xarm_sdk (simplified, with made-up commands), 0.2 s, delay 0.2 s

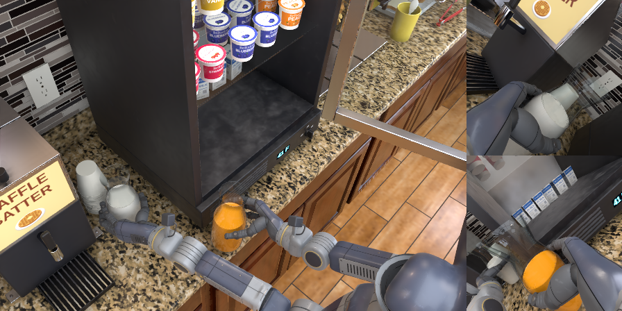R 503 162 106, 67 69 -28, 72 -70 0, 77, tips 15 4 124, 22 95 126, 5 95 125, -12 95 122, -27 90 109. L 734 311 104, 89 -44 -14, -44 -90 0, 80, tips 15 -2 124, 21 -98 126, 4 -97 125, -12 -96 122, -28 -94 107. Camera 118 587 1051, 43 -48 -77, -73 -69 2
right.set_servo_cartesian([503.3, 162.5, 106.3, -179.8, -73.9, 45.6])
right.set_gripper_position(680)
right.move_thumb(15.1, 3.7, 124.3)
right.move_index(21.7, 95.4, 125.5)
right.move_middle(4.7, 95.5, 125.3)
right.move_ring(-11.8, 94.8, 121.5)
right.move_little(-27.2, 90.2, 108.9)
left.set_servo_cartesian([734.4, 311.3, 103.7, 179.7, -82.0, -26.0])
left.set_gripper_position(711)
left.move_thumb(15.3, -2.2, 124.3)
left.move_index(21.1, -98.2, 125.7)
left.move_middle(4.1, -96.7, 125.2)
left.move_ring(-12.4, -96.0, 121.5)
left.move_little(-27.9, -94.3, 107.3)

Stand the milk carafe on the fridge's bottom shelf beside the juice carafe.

right.set_servo_cartesian([504.6, 163.7, 123.6, -180.6, -73.9, 50.4])
right.set_gripper_position(547)
right.move_thumb(16.6, 44.6, 117.3)
right.move_index(20.7, 72.3, 126.1)
right.move_middle(5.3, 81.4, 124.3)
right.move_ring(-12.3, 87.6, 122.4)
right.move_little(-27.5, 91.8, 108.5)
left.set_servo_cartesian([735.1, 311.3, 121.8, 179.2, -82.0, -25.4])
left.set_gripper_position(553)
left.move_thumb(17.5, -45.5, 116.6)
left.move_index(20.1, -76.2, 127.6)
left.move_middle(3.8, -82.8, 124.2)
left.move_ring(-12.5, -88.9, 122.5)
left.move_little(-28.0, -93.4, 107.4)
